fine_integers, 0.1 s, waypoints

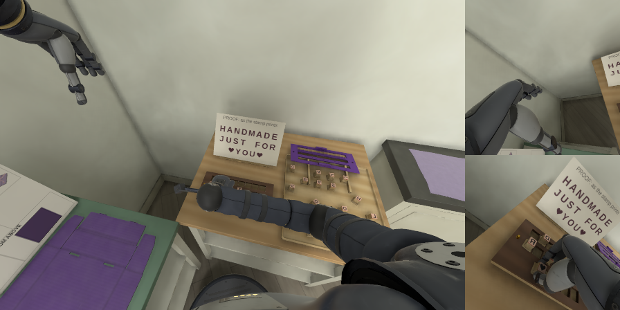R 452 -34 39, 0 0 -100, 91 -41 0, 5, tips 16 33 124, 16 60 125, 7 45 63, -10 43 56, -22 41 51. L 536 202 475, 0 0 -100, -100 0 0, 96, tips 15 12 123, 21 -106 124, 4 -106 125, -13 -107 122, -28 -104 102. Base. Camera 125 -16 665, 63 -13 -77, -21 -98 0
45229,-3390,3929,26312,17105,55,467,1561,3298,12392,1554,6045,12499,669,4485,6272,-971,4272,5621,-2157,4133,5090,53647,20217,47457,-22217,22208,4,9600,1510,1198,12309,2107,-10566,12423,400,-10620,12530,-1252,-10689,12155,-2813,-10439,10221,0,0,0

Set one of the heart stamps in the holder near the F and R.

45262,-3348,4022,26331,17130,53,1016,1540,2866,12394,1538,6478,12506,666,4487,6262,-981,4295,5611,-2083,4048,5149,53674,20271,47438,-22221,22206,7,9600,1510,1197,12309,2107,-10566,12423,400,-10620,12529,-1252,-10689,12155,-2813,-10439,10221,2,-1,6
